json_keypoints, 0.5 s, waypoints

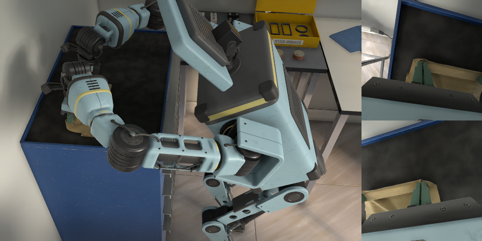R 628 -74 1003, 27 0 -96, 0 -100 0, 2. L 629 96 1003, 27 1 -96, 1 -100 -1, 2. Base. Camera 221 958 1961, 3 -68 -73, -100 -7 3
{"right": {"points": [595.2, -73.9, 1118.2, 627.9, -63.3, 1002.7, 628.0, -85.1, 1002.8]}, "left": {"points": [597.1, 94.6, 1119.0, 629.1, 85.3, 1003.2, 628.9, 107.2, 1003.5]}, "base": [0.0, 0.0, 0.000]}

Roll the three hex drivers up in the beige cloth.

{"right": {"points": [605.9, -74.1, 1107.2, 639.5, -54.4, 992.0, 639.7, -94.2, 992.1]}, "left": {"points": [607.8, 94.1, 1107.5, 640.9, 75.9, 991.9, 640.6, 115.8, 992.4]}, "base": [0.0, 0.1, 0.000]}
